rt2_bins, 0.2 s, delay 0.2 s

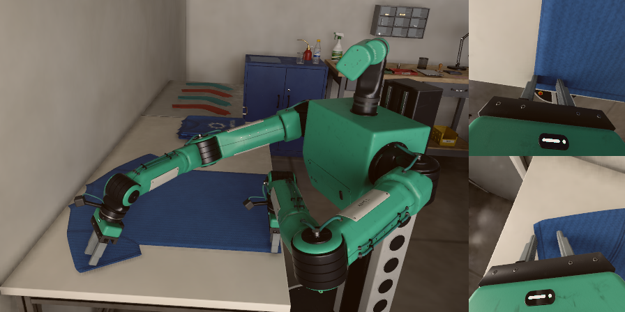R 857 -50 27, 47 8 -88, 16 -99 -1, 42. L 338 42 15, 0 0 -100, -40 -92 0, 40. Base. Camera 844 886 731, -36 -84 -40, -93 37 5

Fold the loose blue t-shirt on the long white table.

0 128 128 128 128 128 128 158 128 128 128 128 128 128 162 128 128 128
